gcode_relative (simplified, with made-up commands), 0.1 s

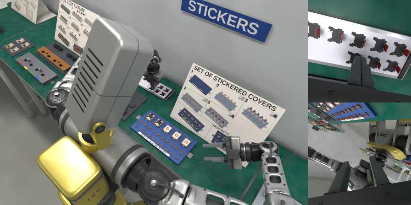R 316 -247 155, -46 82 -35, -55 -57 -61, 39. L 542 218 26, 0 0 -100, 6 -100 0, 0. Base. Camera -105 -349 899, 49 42 -76, 65 -76 0

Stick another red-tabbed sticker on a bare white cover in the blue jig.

T2 G91 G1 X-0.8 Y-0.6 Z6.0 A0.0 B0.0 C1.3 S0.0
